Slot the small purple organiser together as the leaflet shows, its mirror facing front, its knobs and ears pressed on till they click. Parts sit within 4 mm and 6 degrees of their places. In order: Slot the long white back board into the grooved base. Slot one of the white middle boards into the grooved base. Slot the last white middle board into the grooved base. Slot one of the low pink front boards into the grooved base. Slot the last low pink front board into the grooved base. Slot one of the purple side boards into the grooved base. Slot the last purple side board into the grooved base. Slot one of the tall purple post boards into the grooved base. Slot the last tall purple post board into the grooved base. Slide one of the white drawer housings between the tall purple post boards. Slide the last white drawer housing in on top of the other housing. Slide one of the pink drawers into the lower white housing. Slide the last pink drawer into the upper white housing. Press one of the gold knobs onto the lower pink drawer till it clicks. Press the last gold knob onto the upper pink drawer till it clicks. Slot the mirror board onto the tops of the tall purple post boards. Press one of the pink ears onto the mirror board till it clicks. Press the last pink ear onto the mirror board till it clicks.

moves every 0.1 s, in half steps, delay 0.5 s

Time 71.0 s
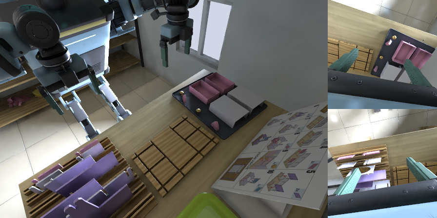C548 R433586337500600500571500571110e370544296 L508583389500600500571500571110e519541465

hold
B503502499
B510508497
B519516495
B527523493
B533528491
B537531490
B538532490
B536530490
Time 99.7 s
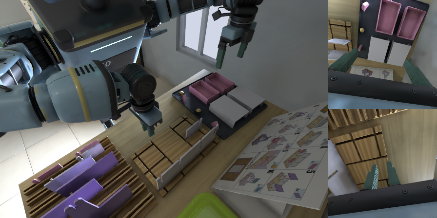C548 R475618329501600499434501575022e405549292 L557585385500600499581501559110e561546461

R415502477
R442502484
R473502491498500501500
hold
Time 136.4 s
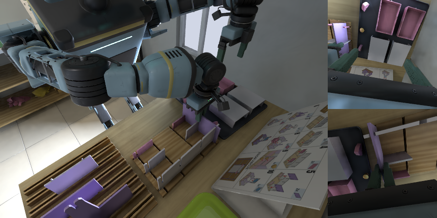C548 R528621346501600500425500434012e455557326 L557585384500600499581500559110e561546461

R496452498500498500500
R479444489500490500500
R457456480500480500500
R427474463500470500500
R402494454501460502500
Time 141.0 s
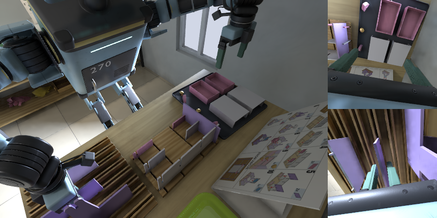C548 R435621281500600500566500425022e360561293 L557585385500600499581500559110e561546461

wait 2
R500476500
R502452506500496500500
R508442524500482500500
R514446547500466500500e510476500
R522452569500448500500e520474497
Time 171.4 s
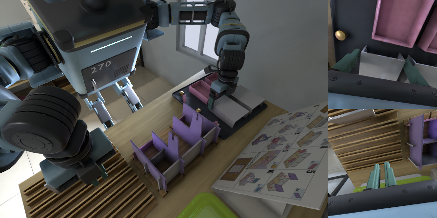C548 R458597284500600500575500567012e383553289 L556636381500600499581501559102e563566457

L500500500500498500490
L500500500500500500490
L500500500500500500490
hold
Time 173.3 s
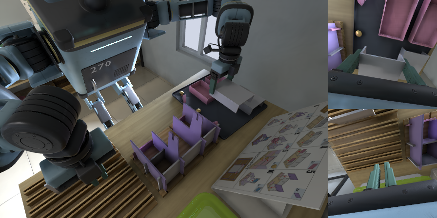C548 R458597284500600500575500567012e383553289 L550609381500600499581500559092e562554457

L395498442498496501500
L404498427498494501500
L413500415
L421500409498496501500e442492391
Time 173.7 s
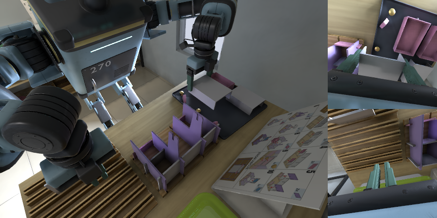C548 R458597284500600500575500567012e383553289 L525607379501600499579500561092e561550445

L432500414498496501500e441492406
L446498426
L463502448498498501500
L480508470
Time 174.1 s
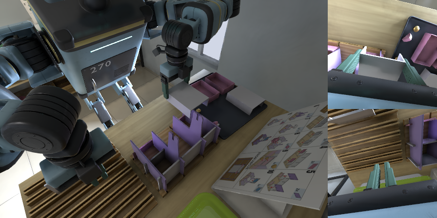C548 R458597284500600500575500567012e383553289 L502607366500600500577500564092e553548420

L493508488
hold
hold
hold
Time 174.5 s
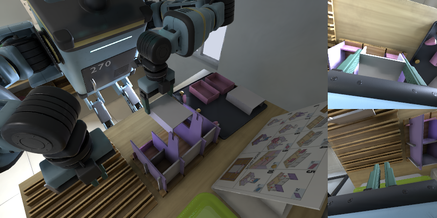C548 R458597284500600500575500567012e383553290 L488607349500600500575500566092e542548403

L501502502
L501506504
L501510504
L501512502
L500512500
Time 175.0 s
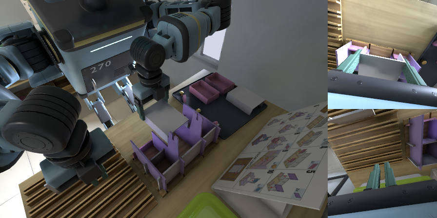C548 R458597284500600500575500567012e383553289 L487608346500600499575501566092e541548402

L500510500
L500508500
L500506500
hold
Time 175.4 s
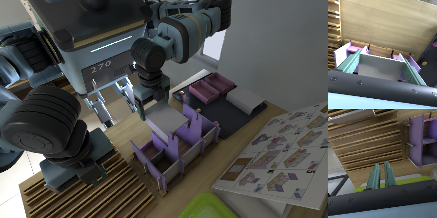C548 R458597284500600500575500567012e383553290 L487610347499600499575501566092e541549402

hold
hold
L500516500
L500532500
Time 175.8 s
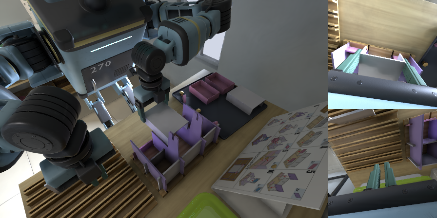C548 R458597284500600500575500567012e383553290 L487612347500600499575501566092e541551402

L500542500
L500544500
L500546500
L500544500e498520494
Re498496501 L500544497e494514492
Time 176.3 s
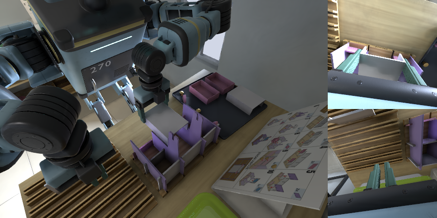C548 R458597284500600500575500567012e383553290 L487614347500600499575501566092e542553402

L500542497e494518492
L508532491
L516524485
L521510479
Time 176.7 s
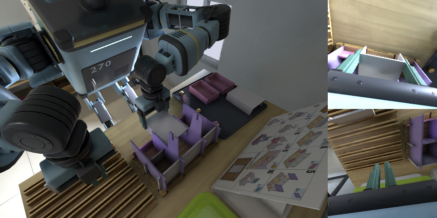C548 R458597284500600500575500567012e383554289 L487624347499600499575501566092e542558401

L519502478
L510500487
hold
hold
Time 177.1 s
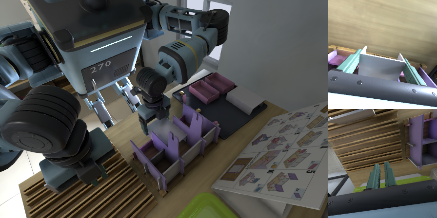C548 R458597284500600500575500567012e383553290 L488632345499600499575501566092e541561400

L500500500502498499510
L500500500502498499509
L500500500500500500500
hold
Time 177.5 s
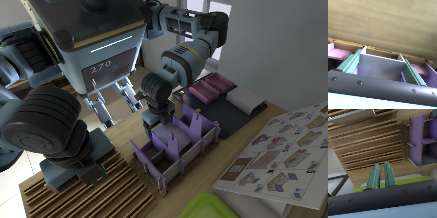C548 R458597284500600500575500567012e383553290 L491633342500600499575501566092e541562400

L498500501
L490498510
L482496519
L480494523
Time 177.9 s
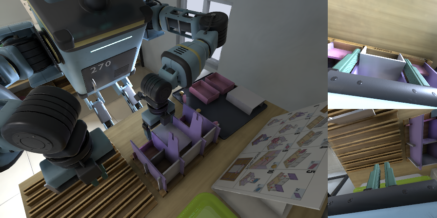C548 R458597284500600500575500567012e383553290 L491633342500600500574500567101e541562399

L483494521
hold
L497500502
hold
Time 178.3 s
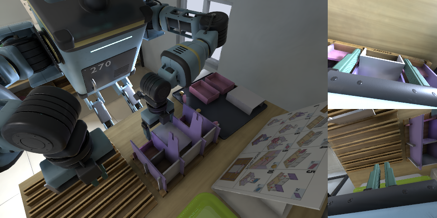C548 R458597284500600500575500567012e383553290 L489633344500600500575500567101e541561400

hold
L500500500500500500460
L500500500500500500460
L500500500500500500466
